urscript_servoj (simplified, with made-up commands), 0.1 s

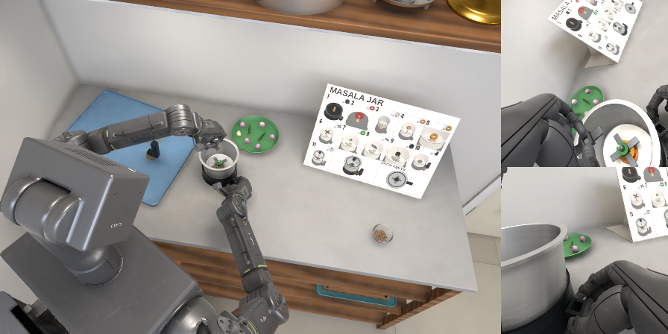R joints 29 5 -64 75 -11 -40 109, 525 131 24, 18 68 -71, 97 -25 0, 16, tips 13 23 104, 20 52 105, 5 52 106, -8 36 47, -18 35 43. L joints 33 47 -39 109 39 -71 29, 536 218 153, 0 0 -100, -97 23 0, 6, tips 14 -26 90, 15 -50 91, 5 -37 54, -9 -35 48, -18 -35 44. Torso joints 796. Base. Camera 43 -269 1082, 45 31 -83, 62 -78 5
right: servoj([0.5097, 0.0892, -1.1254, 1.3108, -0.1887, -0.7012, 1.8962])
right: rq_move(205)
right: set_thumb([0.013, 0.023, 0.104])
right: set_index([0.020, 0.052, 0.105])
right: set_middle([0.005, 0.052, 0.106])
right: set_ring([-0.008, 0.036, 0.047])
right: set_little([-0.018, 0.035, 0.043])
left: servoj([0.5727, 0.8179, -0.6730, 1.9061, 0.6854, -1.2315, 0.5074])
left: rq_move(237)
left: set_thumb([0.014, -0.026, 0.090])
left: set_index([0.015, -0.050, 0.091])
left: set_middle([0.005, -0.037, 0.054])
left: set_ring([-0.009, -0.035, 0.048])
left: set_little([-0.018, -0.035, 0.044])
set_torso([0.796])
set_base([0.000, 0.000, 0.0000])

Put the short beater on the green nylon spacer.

right: servoj([0.5092, 0.0888, -1.1256, 1.3084, -0.1891, -0.6987, 1.8967])
right: rq_move(251)
right: set_thumb([0.016, 0.042, 0.098])
right: set_index([0.018, 0.042, 0.103])
right: set_middle([0.004, 0.045, 0.103])
right: set_ring([-0.008, 0.037, 0.047])
left: servoj([0.5457, 0.7703, -0.7194, 1.8256, 0.6265, -1.1392, 0.4982])
left: rq_move(255)
left: set_thumb([0.015, -0.029, 0.089])
left: set_index([0.016, -0.047, 0.090])
left: set_ring([-0.009, -0.036, 0.048])
left: set_little([-0.018, -0.035, 0.043])
set_base([0.000, 0.000, -0.0004])
